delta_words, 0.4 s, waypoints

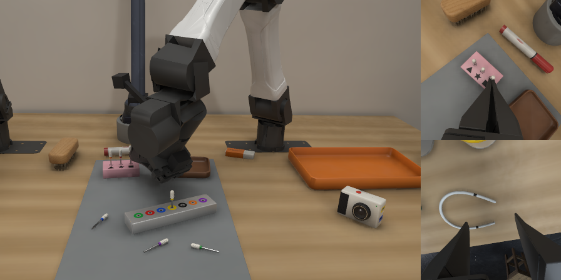R -401 217 464, -3 100 0, 100 3 8, 75. L -128 301 691, -41 81 42, 70 -2 71, 1. Camera 344, 2 36 93, 100 -5 0

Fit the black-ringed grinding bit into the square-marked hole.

R right 0 L right 1 down 4 near 1 tipaway 0 close 1
